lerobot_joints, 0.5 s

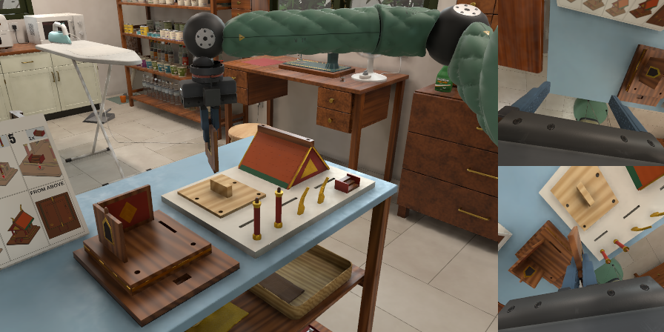R joints 119 41 -108 98 -68 89 -101, 789 -191 237, 0 0 -100, -43 -90 0, 7. L joints 113 54 -94 100 -74 102 -133, 756 326 277, 0 0 -100, 0 -100 0, 110. Torso joints 451. Camera 89 321 548, 68 -61 -41, -67 -74 -1
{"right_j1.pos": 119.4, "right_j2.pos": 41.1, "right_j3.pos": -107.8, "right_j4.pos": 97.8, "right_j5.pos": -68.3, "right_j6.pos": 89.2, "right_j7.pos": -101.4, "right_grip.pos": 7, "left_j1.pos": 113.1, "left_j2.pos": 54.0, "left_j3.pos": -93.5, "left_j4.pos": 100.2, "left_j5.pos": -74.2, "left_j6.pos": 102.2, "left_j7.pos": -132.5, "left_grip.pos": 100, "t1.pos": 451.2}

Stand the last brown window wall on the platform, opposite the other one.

{"right_j1.pos": 116.0, "right_j2.pos": 33.3, "right_j3.pos": -104.7, "right_j4.pos": 93.5, "right_j5.pos": -69.1, "right_j6.pos": 88.7, "right_j7.pos": -119.1, "right_grip.pos": 0, "left_j1.pos": 113.1, "left_j2.pos": 54.0, "left_j3.pos": -93.5, "left_j4.pos": 100.2, "left_j5.pos": -74.2, "left_j6.pos": 102.2, "left_j7.pos": -132.5, "left_grip.pos": 100, "t1.pos": 451.0}
